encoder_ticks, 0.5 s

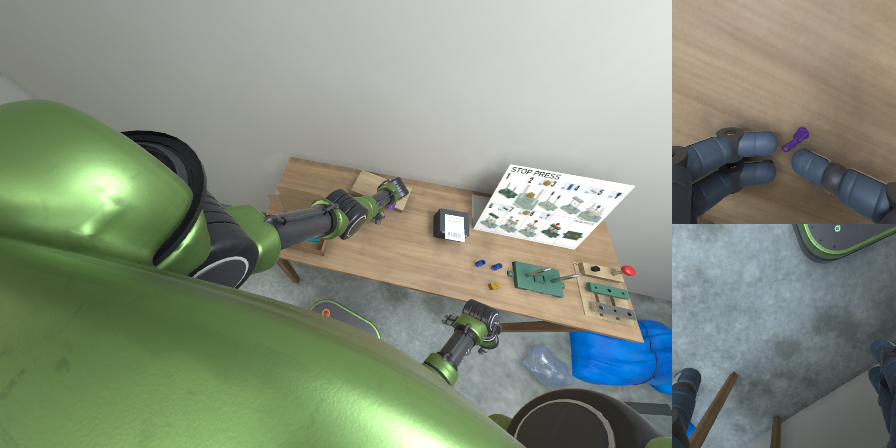R joints 22 -15 95 -42 -80 -86, 308 -393 -15, 0 -2 -100, 31 95 -2, 126, tips 0 -75 146, 12 74 147, -12 74 146. L joints -17 39 24 -24 -96 -34, 573 121 0, 0 0 -100, -57 82 0, 9, tips 0 14 129, 12 -13 130, -12 -12 131. Torso joints 735. Base. Camera 87 29 919, 38 21 -90, 48 -88 0
2299,1876,3128,1574,1142,1070,126,0,-75,146,12,74,147,-12,74,146,1860,2494,2326,1778,952,1660,9,0,14,129,12,-13,130,-12,-12,131,735,0,0,2048

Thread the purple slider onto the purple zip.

2299,1876,3128,1574,1142,1070,126,0,-75,146,12,74,147,-12,74,147,1860,2494,2323,1779,956,1661,0,0,6,129,12,-4,130,-12,-5,131,735,0,0,2048
